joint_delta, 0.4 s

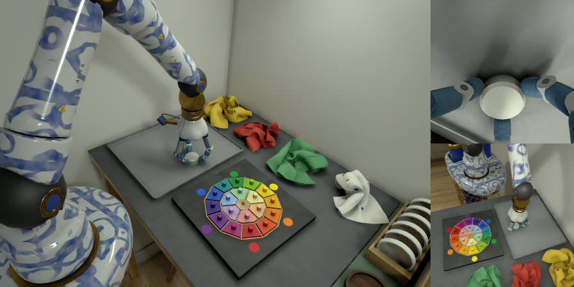R joints -12 33 -16 112 14 37 -4, 492 -6 21, 1 0 -100, 99 -15 1, 41, tips 0 -29 146, 25 14 147, -24 14 147. Torso joints 483. Base. Camera -47 -406 611, 67 40 -62, 55 -83 6

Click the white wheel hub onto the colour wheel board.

R499476493499489525499481t500530485i464480476m535480476 B500500500
